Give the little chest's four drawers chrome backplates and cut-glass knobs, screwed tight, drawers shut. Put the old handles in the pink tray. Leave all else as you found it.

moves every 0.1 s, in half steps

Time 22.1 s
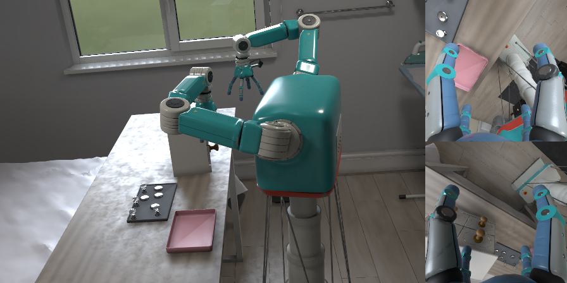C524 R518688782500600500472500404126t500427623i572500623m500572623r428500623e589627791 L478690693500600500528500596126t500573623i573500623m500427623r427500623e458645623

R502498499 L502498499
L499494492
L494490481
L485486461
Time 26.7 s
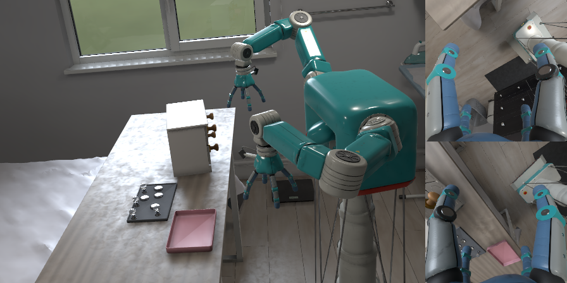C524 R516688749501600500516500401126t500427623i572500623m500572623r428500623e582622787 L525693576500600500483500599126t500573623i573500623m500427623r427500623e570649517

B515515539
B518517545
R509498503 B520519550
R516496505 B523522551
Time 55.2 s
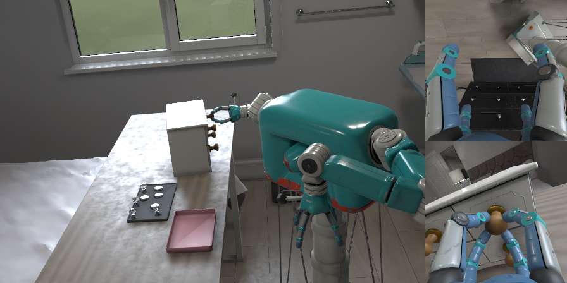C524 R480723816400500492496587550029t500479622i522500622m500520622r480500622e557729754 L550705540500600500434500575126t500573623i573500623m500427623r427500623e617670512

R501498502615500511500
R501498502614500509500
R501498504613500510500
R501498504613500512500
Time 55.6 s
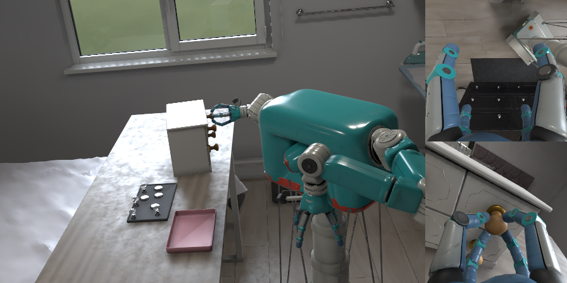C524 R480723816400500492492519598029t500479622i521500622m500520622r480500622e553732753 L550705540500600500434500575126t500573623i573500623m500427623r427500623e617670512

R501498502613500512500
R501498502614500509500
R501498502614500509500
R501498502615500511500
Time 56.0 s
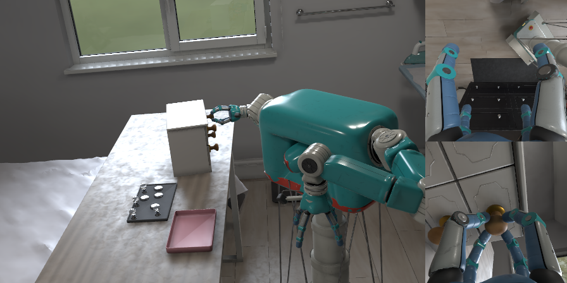C524 R480723816400500492493438578029t500479622i521500622m500520622r480500622e549733752 L550705540500600500434500575126t500573623i573500623m500427623r427500623e617670512

R501498502613500512500
R499498503613500512500
R499500503588500507500t500504499i493500498m500494498r506500498
R501500502543500503500t500500501i499500500m500500501r500500501
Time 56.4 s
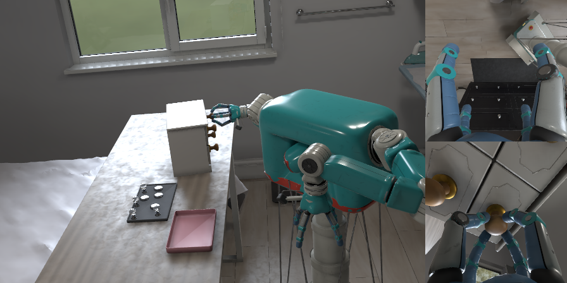C524 R480723816400500492498402519029t500478623i522500623m500521622r479500622e547734752 L550705540500600500434500575126t500573623i573500623m500427623r427500623e617670512

R501500504485500499500t500498500i501500500m500501500r498500500
R503500503429500494500t500497500i503500500m500503500r497500500
R505500503396500490500t500496499i504500499m500504499r496500499
R505500503385500489500i503500500e508506491
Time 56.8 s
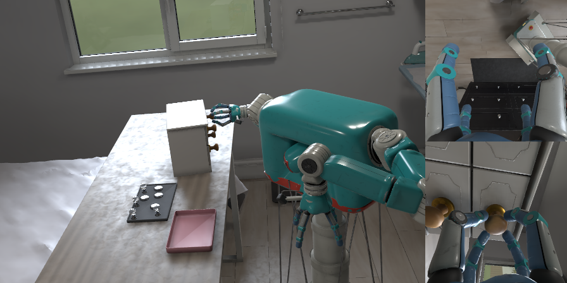C524 R480723816400500492494426567036t500474623i525500622m500524622r476500622e548734752 L550705540500600500434500575126t500573623i573500623m500427623r427500623e617670512

R505500503386500491500i503500500m500504500r496500500
R503500503386500491500i502500501m500503501
R503500503385500489500t500499501i502500501m500503501r497500501
R503500503385500489500
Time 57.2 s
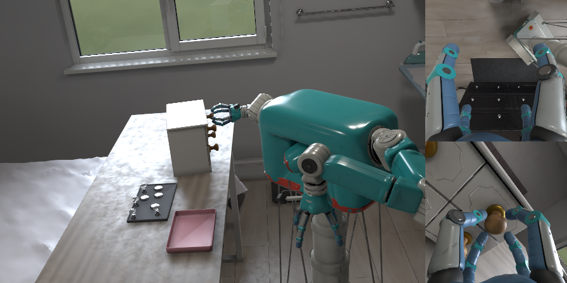C524 R481723816400500492492503600041t500473623i527500623m500527623r473500623e551733752 L550705540500600500434500575126t500573623i573500623m500427623r427500623e617670512

R503500501386498491500i501500500
R503500503387498490500t500499500
R503500503387500488500
R503500503385500489500
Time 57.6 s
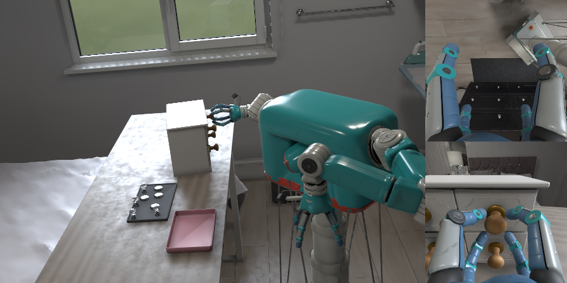C524 R481723816400500492495577563043t500472623i528500623m500528623r472500623e555730753 L550705540500600500434500575126t500573623i573500623m500427623r427500623e617670512

R503500503385500489500
R503500503385500489500
R503500501387500490500t500502499i498500499m500497499r503500499
R503500503387500490500t500506499i492500498m500492498r508500498
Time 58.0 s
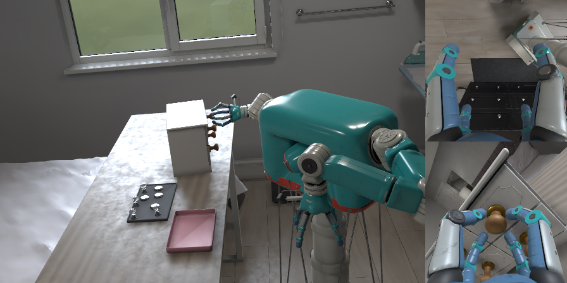C524 R481723816400500492501599484041t500472623i527500623m500527623r473500623e560728754 L550705540500600500434500575126t500573623i573500623m500427623r427500623e617670512

R501500504412500493500t500505500i496500500m500495500r505500500
R501500504456500495500i497500501
R501500502t500503501i498500501m500498501r503500501
Rt500501500i499500500m500499500r501500500
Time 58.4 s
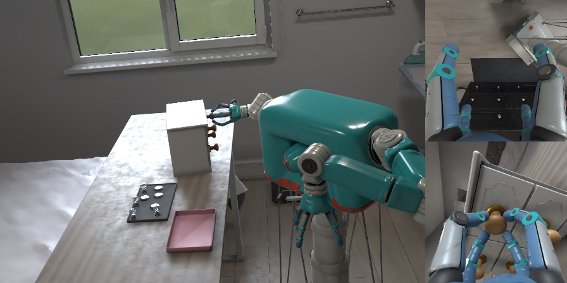C524 R480723816400500492504589455032t500477623i523500623m500522623r477500623e561726755 L550705540500600500434500575126t500573623i573500623m500427623r427500623e617670512

Rt500503499i494500498m500494498r506500498
Rt500506497i491500496m500491496r509500496
hold
R503498503526500502500t500507498i491500497m500491497r510500497
R503498503571500506500i492500497r510500497
R501498504602500511500t500506498
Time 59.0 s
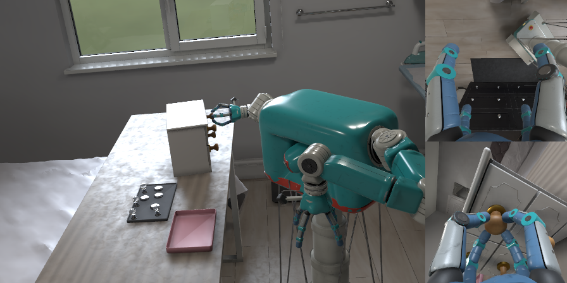C524 R480723816400500492502598479029t500479623i521500622m500521622r479500623e560727754 L550705540500600500434500575126t500573623i573500623m500427623r427500623e617670512

R501498502613500512500t500507497i491500496m500490496r510500495
R501498502614500509500t500508497i489500496m500488495r512500495
R501498502614500509500t500509496i488500495m500487494r513500494
R501498502613500512500i487500495m500486494r514500494
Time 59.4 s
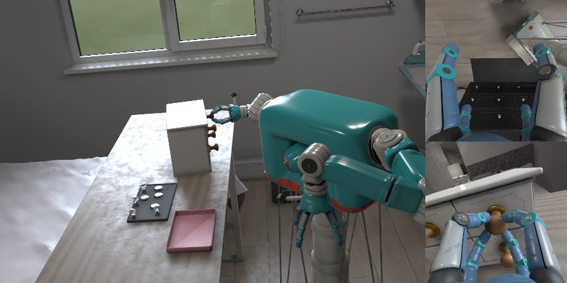C524 R480723816400500492495581559028t500479623i520500622m500521622r479500622e556730753 L550705540500600500434500575126t500573623i573500623m500427623r427500623e617670512

R501498502613500512500
R501500504613500512500
R501498504615500511500
R499498503614500509500
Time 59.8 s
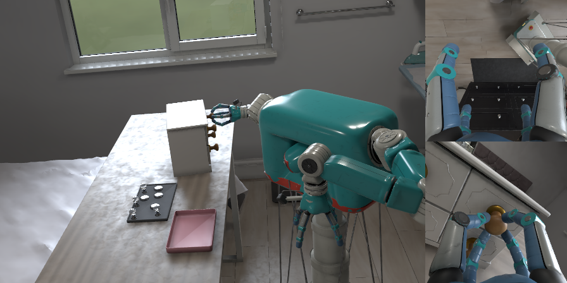C524 R480723816400499492492508599028t500479623i520500622m500520622r479500622e552732752 L550705539500600500434500575126t500573623i573500623m500427623r427500623e617670512

R499498503614500509500
R499500503615500511500
R499500503613500512500
R499500504613500512500
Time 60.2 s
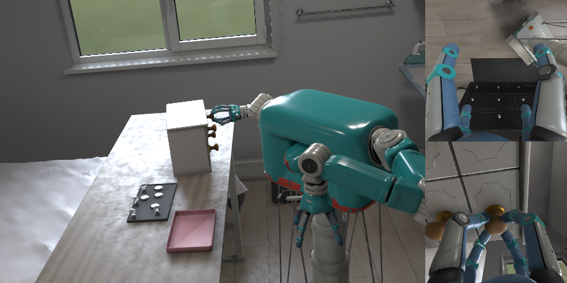C524 R480723816400500492494430572028t500479623i520500622m500520622r479500622e549734752 L550705539500600500434500575126t500573623i573500623m500427623r427500623e617670512

R499500504613500512500
R497498505587502508500t500505498i493500497m500493497r507500497
R497498503543502503500t500501500i499500500m500499500r500500501
R501500502485500499500t500499500i501500500m500502500r498500500
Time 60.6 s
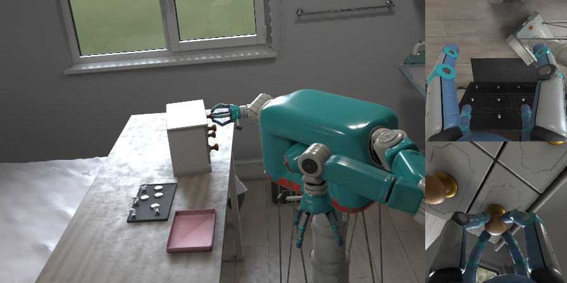C524 R480723816400500492498402519029t500479623i521500622m500520622r479500623e547735752 L550705540500600500434500575126t500573623i573500623m500427623r427500623e617670512

R503500503429498494500t500497500i503500500m500503500r497500500
R503500503396498490500t500496500i504500500m500504500r496500500e504504494
R505500503387500488500t500495500i505500500m500505500r495500500
R505500503385500489500
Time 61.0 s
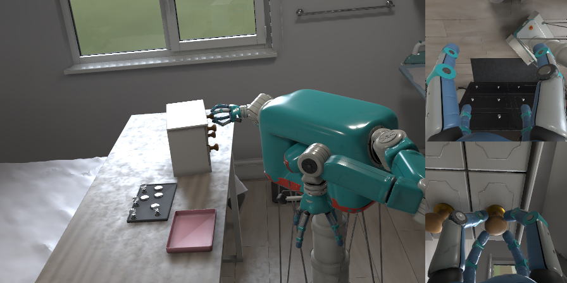C524 R481723816400500491493434575037t500474623i525500623m500524623r475500623e548734752 L550705540500600500434500575126t500573623i573500623m500427623r427500623e617670512

R503500503386500491500i503500500m500504500
R503500503386500491500t500499500
R503500503385500489500i502500500r499500500
R503500501387500488500
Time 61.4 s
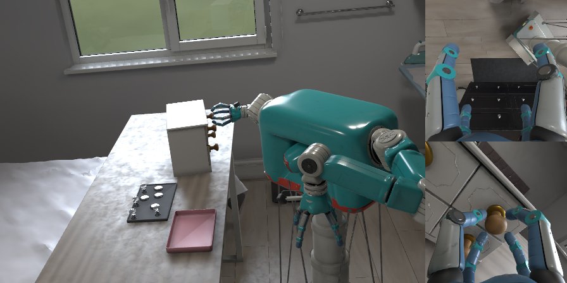C524 R481723816400500492492514599042t500472623i527500623m500528623r472500623e552732753 L550705540500600500434500575126t500573623i573500623m500427623r427500623e617670512

R503498503387500488500
R503498503386500491500
R503500503386500491500
R503502501386500491500
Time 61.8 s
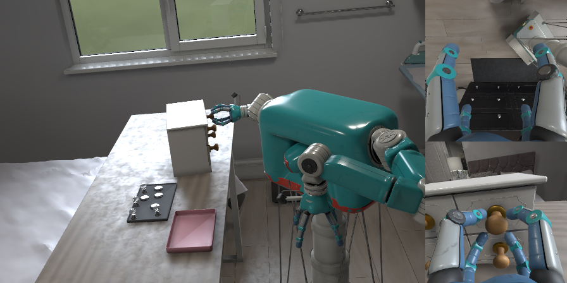C524 R481723816400500492495584555043t500472623i528500623m500528623r472500623e556730753 L550705540500600500434500575126t500573623i573500623m500427623r427500623e617670512

R503500503385500489500
R503500503387498488500t500501500i499500500m500499500r502500500
R503500503387498490500t500505498i493500498m500494498r507500498
R501500502412500493500t500505500i496500500m500496500r505500500
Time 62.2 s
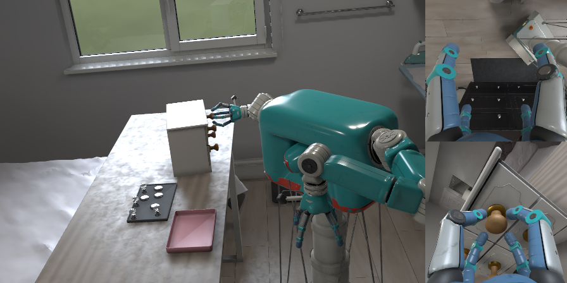C524 R481723816400500491502596473041t500473623i527500623m500527622r474500623e560727755 L550705540500600500434500575126t500573623i573500623m500427623r427500623e617670512

R501500502458500495500i496500501
R501498502491500499500t500502501i498500501m500498501r503500501
Rt500503501i497500501m500497501r503500501
Rt500503500i496500500m500496500r503500500
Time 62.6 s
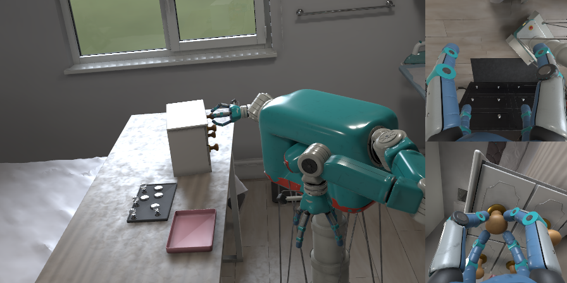C524 R480723816400500492504590456033t500477623i523500623m500524623r478500623e561726755 L550705540500600500434500575126t500573623i573500623m500427623r427500623e617670512

Rt500502499i497500499m500498499r503500499
Rt500505497i492500496m500494497r507500496
R501500504526500502500t500506497i490500496m500493497r509500496
R501500504571500506500i490500496m500492497r509500496
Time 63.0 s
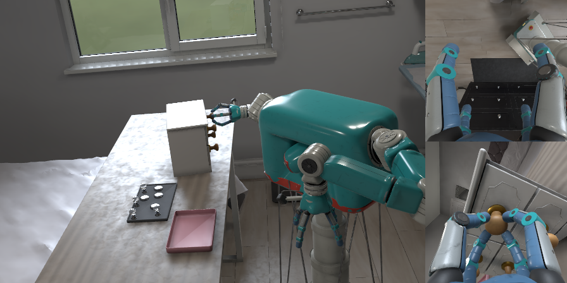C524 R480723816400500492503593463029t500479622i522500623m500521622r480500622e561726755 L550705540500600500434500575126t500573623i573500623m500427623r427500623e617670512

R504500505602500509500t500506497i490500496m500492497r509500496
R503500503611500510500
R501500504613500512500t500507497i489500495m500491496r511500495
R501500504615500511500t500508497i487500495m500489496r512500495
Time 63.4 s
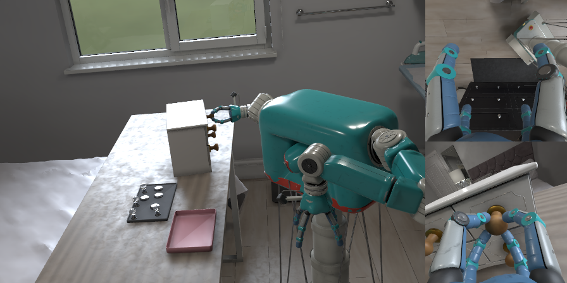C524 R480723816400500492496587550028t500479622i521500622m500521622r480500622e557730754 L550705540500600500434500575126t500573623i573500623m500427623r427500623e617670512

R501498504615500511500i486500494m500489495
R501498502615500511500t500509497r513500495
R501498502613500512500
R501498502613500512500
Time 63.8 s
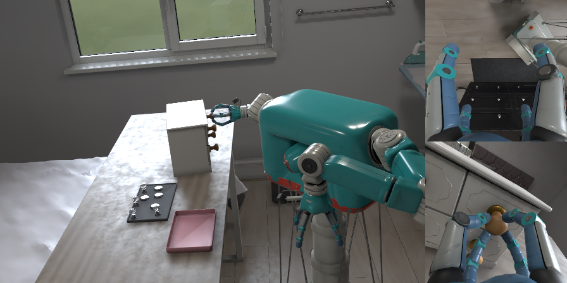C524 R480723816400500491492519598028t500480622i521500622m500521622r480500622e553732753 L550705540500600500434500575126t500573623i573500623m500427623r427500623e617670512

R501498502613500512500
R501498504615502511500
R501498504615502511500
R501498502614500509500
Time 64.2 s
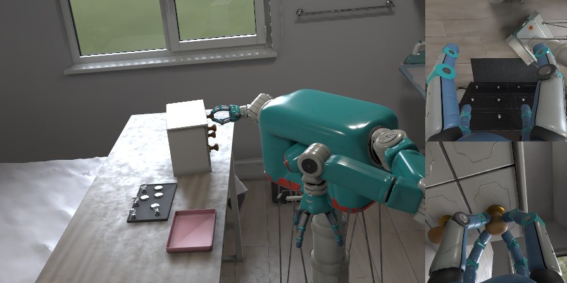C524 R480723816400500492494438578028t500480623i521500622m500521622r480500622e549734752 L550705540500600500434500575126t500573623i573500623m500427623r427500623e617670512

R501498502613500510500
R501498502613500512500
R499498503589500509500t500504498i493500497m500494498r507500497
R501498502543500503500t500501500i499500500m500499500r501500500
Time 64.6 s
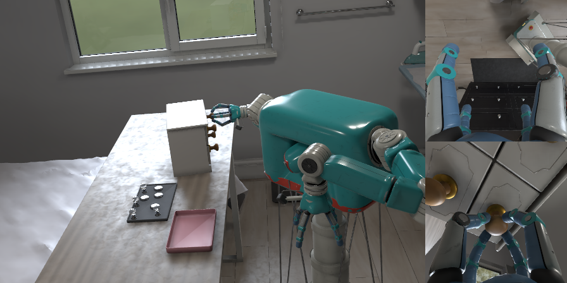C524 R480723816400500492498402520028t500479623i521500622m500521622r480500622e547734752 L550705540500600500434500575126t500573623i573500623m500427623r427500623e617670512

R501498502485500499500t500498500i501500500m500502500r498500500
R503498501429500494500t500497500i503500500m500503500r497500500
R503500503396500492500t500496500i504500500m500504500r496500500e504506492
R505500503387500490500t500497500i504500500m500504500r496500500
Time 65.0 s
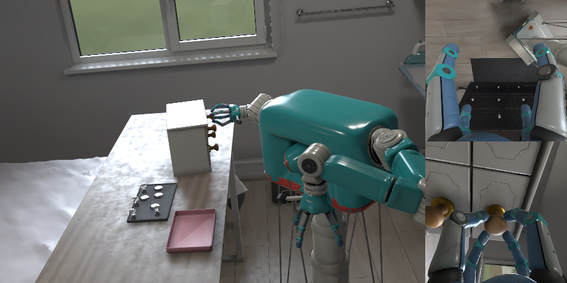C524 R480723816400500492495426567035t500475623i524500623m500524622r476500623e548734752 L550705539500600500434500575126t500573623i573500623m500427623r427500623e617670512

R503500503385500489500t500497500m500502500r496500500
R503500503385498489500i502500500m500502500
R503500503386500491500t500498500i502500500m500502501
R505502503385500489500r498500500
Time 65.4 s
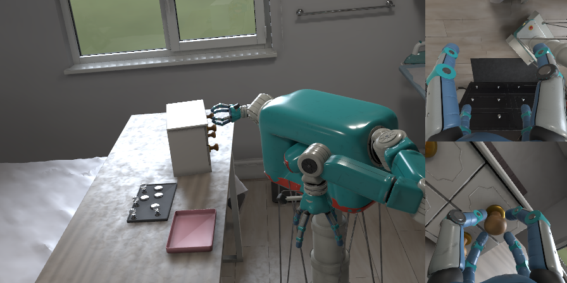C524 R480723816400500492492503600040t500473623i527500623m500526622r473500623e551733753 L550705540500600500434500575126t500573623i573500623m500427623r427500623e617670512

R503502501385500489500m500502501
R503500503386500491500
R503498503387500490500
R503500503387500488500
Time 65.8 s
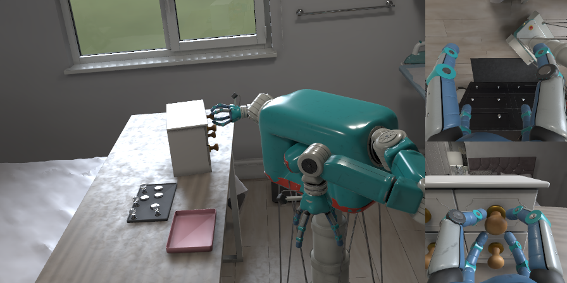C524 R481723816400500492494570571042t500472623i528500623m500528623r472500623e555731753 L550705540500600500434500575126t500573623i573500623m500427623r427500623e617670512

R503500503385498489500
R503500503386500491500
R501500504386500491500t500501500i499500500m500498500r501500500
R503500501387500488500t500505499i493500498m500493498r507500498e516494497
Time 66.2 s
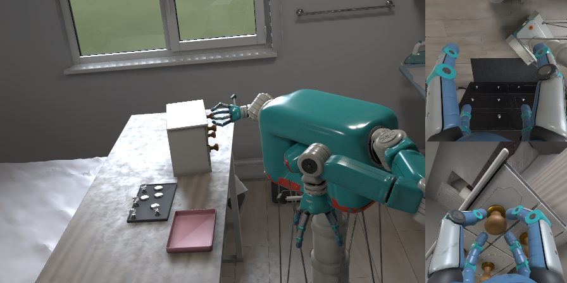C524 R481723816400500492501599483041t500473623i528500623m500527623r472500623e559728754 L550705540500600500434500575126t500573623i573500623m500427623r427500623e617670512

R503500501413500490500t500505500i496500500m500495500r504500500
R501498504459500497500m500496500
Rt500503501i498500501m500497501r502500501
R501500502t500503501i497500501r503500501
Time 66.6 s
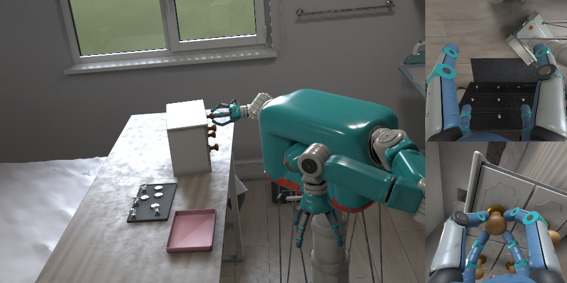C524 R480723816400500492504590456032t500477623i524500623m500523623r476500623e560727755 L550705540500600500434500575126t500573623i573500623m500427623r427500623e617670512

Rr504500500
Rt500503498i496500498m500495498r504500498
Rt500507496i491500496m500490495r508500496
Rt500508496i490500495m500489495r509500496
Rt500509496i490500496m500489495r510500496
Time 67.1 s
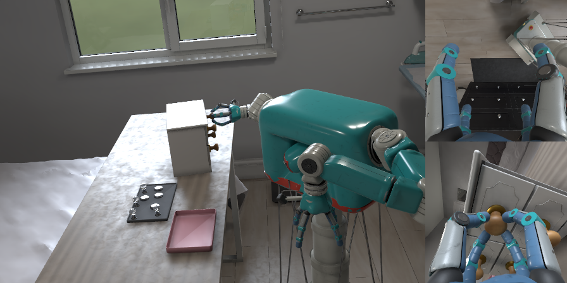C524 R480723816400500492503590456029t500479623i521500622m500520622r479500622e560727755 L550705540500600500434500575126t500573623i573500623m500427623r427500623e617670512

Rt500509496i489500495m500488495r511500496
R501500504m500487494r511500495
Rt500509496i489500495
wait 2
R503498503548500505500
R503498501597500508500
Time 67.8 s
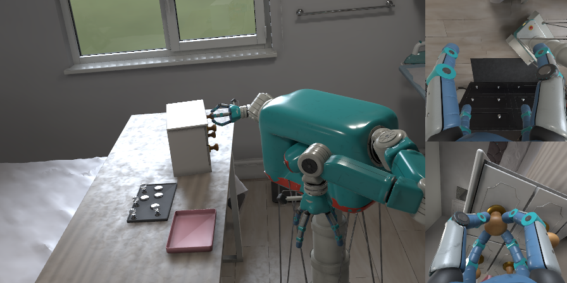C524 R480723816400500492502595469028t500479623i521500622m500520622r479500622e560727754 L550705540500600500434500575126t500573623i573500623m500427623r427500623e617670512

R503498501617500510500
R503498501619500512500
R503498503619500512500
R503498503619500512500
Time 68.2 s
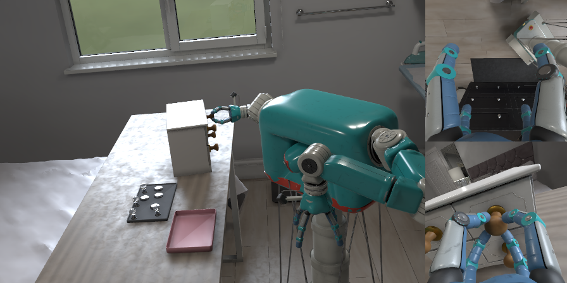C524 R480723816400500492496590544028t500479622i520500622m500520622r479500622e555730753 L550705540500600500434500575126t500573623i573500623m500427623r427500623e617670512

R503498503618500512500
R503498503617500510500
R503500503619500510500
R503500503619500512500
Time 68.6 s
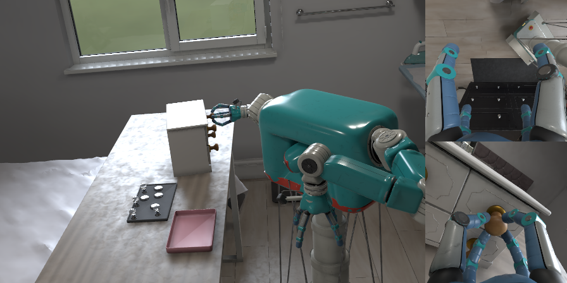C524 R480723816400500492492522597028t500479623i520500622m500520622r479500622e552732752 L550705540500600500434500575126t500573623i573500623m500427623r427500623e617670512

R503500503619500512500
R503500503619500512500
R503500503619500512500
R503500503619500512500
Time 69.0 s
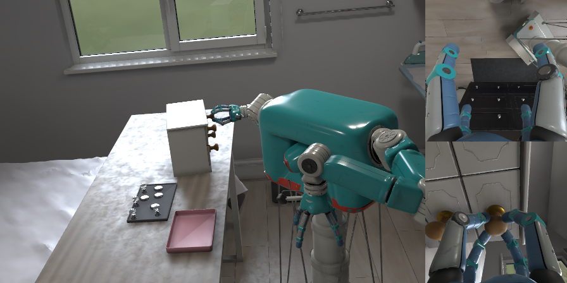C524 R481723816400500491494429570028t500479623i520500622m500520622r479500622e548734752 L550705540500600500434500575126t500573623i573500623m500427623r427500623e617670512

R501498504619500512500
R503498503611500510500
R508500504570500507500
R514500504
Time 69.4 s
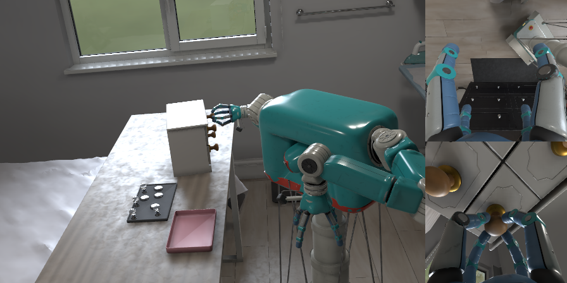C524 R481723816400500491500400504028t500479623i520500622m500520622r479500622e546734752 L550705540500600500434500575126t500573623i573500623m500427623r427500623e617670512

R521498506t500510496i489499496r510499496
R527500506
R529500505
R529500505
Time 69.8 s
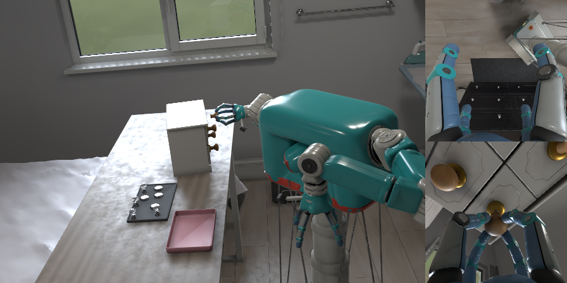C524 R486723817400500491500400503028t500479623i521500622m500520622r479500622e548734752 L550705540500600500434500575126t500573623i573500623m500427623r427500623e617670512

hold
R508500504
hold
hold
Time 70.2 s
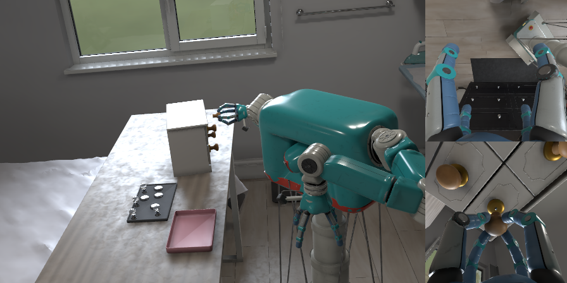C524 R488723817400500491500400503028t500479623i521500622m500520622r479500622e549733752 L550705540500600500434500575126t500573623i573500623m500427623r427500623e617670512

R498484494501498497500i489499495r510499496
R491468484503494495500t500510495i489499495r510499496
R482444470503490491500i489499495r510499496
R476422457502486487500i489499495r510499496
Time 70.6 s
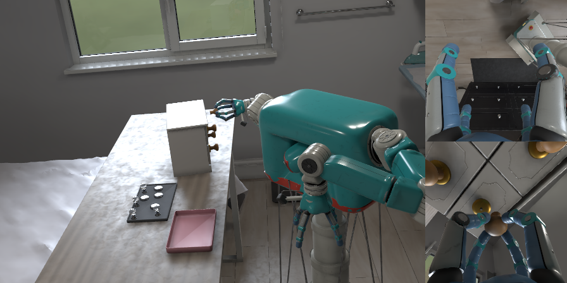C524 R484714812401505486494400501028t500479622i520500622m500520622r479500622e551733752 L550705540500600500434500575126t500573623i573500623m500427623r427500623e617670512

R469410443503480484500i489499495r510499496e498490513
R463408430503478482500i489499496r510499497
R458418417500478479500i490499496r510499497
R456432405499476477500i490499495r510499496
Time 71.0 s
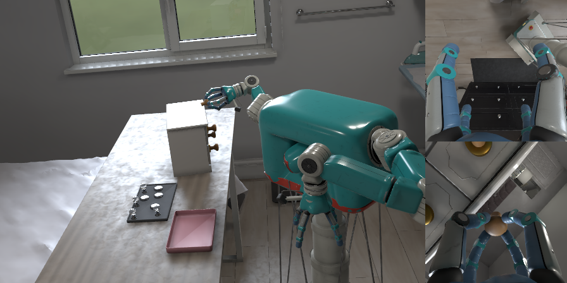C524 R477698797405518473482402499028t500479622i520500622m500520622r479500622e552728757 L550705540500600500434500575126t500573623i573500623m500427623r427500623e617670512

R457450394496476476500i489499496r510499496
R459466387491478473500i489499496r510498496
R462482382489478472500i490498496r510498496
R467494378486478471500i489498496r510498496
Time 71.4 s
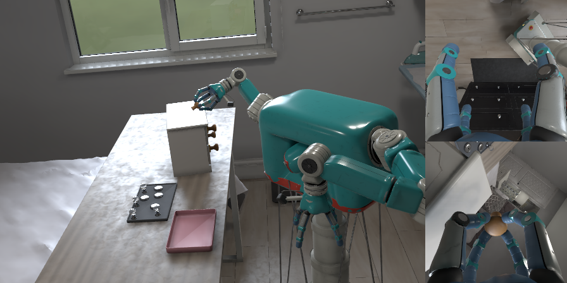C524 R466691768419536454460408499028t500479622i520500622m500520622r479500622e551724761 L550705540500600500434500575126t500573623i573500623m500427623r427500623e617670512

R473506378482480470500i489498496r510498496e469498508
R479514377482482470500i489498496r510498496e464502505
R483522377479482469500i489498496r510498496
R489526375476482466500i489498496r510498496
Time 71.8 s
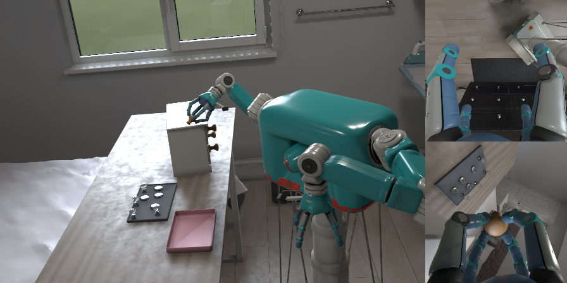C524 R462696741435545438439421505028t500479622i520500622m500520622r479500622e547724761 L550705539500600500434500575126t500573623i573500623m500427623r427500623e617670512

R496528377474482464500i489498495r510498496
R498530377471482463500i489498495r510498496
R502530375468482460500i489498495r510498496
R504528377467482458500i490498496r510498496
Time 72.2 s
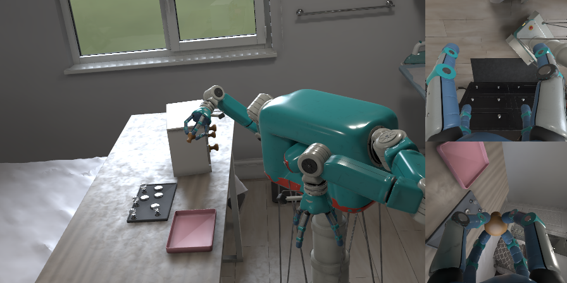C524 R461703712458545421418444511028t500479622i520500622m500520622r479500622e541727760 L550705540500600500434500575126t500573623i573500623m500427623r427500623e617670512

R506524376467480456500i490498496r510498496
R507522374466480454500i490498496r510498496
R507518374469480451500i490498496r510498496e413526471
R507514374471478449500i490498496r510498496
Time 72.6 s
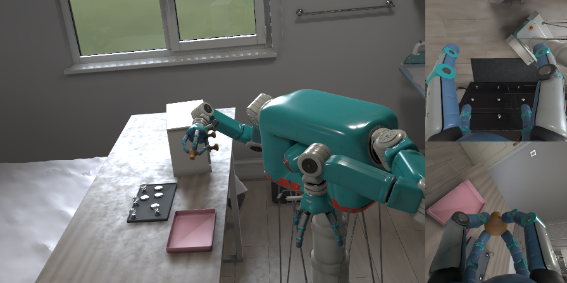C524 R463707684486534407403478507028t500479622i520500622m500520622r479500622e530732756 L550705540500600500434500575126t500573623i573500623m500427623r427500623e617670512

R505510372474476447500i490498496r510498496
R504508370481476447500i489498496r510498496
R506508370490476449500i489498496r510498496
R509508371497474453500i489498496r510498496
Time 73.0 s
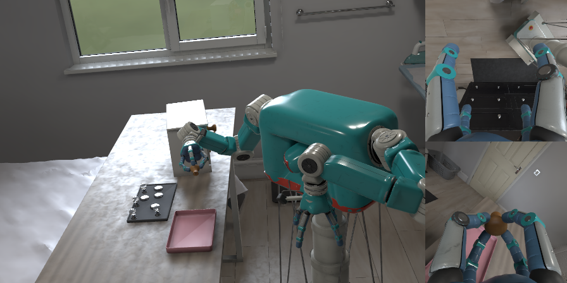C524 R465710655515521403402518489028t500479622i520500622m500520622r479500622e511735748 L550705540500600500434500575126t500573623i573500623m500427623r427500623e617670512

R511508372505474456500i489498495r510498496e380504417
R515512371514476458500i489498495r510498496e382498404
R522518373526476462500i489498495r510498496e385486399
R525526376536478469500i490498496r510498496e391474392
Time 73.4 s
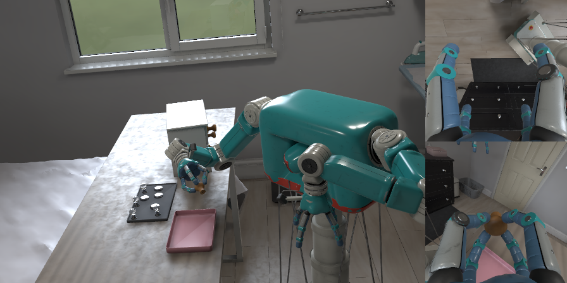C524 R469713627540525412416549476028t500479622i520500622m500520622r479500622e489735731 L550705539500600500434500575126t500573623i573500623m500427623r427500623e617670512

R526534386547484476500i490498496r510498496
R526542399558488483500i490498496r510498496
R521552424565494492500i490498496r510498496
R512556448567502499500i489498496r510498496
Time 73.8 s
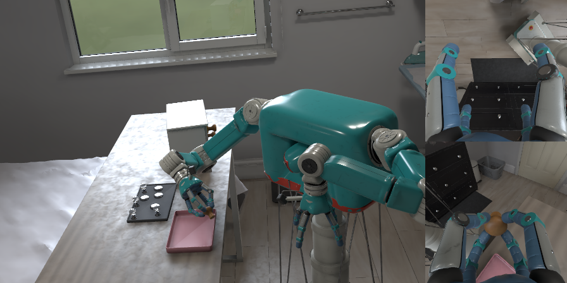C524 R475725608551554433424565495028t500479622i520500622m500520622r479500622e470726711 L550705539500600500434500575126t500573623i573500623m500427623r427500623e617670512

R503554476568512507500i489498496r510498496
R495552497568518514500i489498496r510498496
R487550519563524519500i489498495r510498496
R483546537560530523500i489498495r510498496
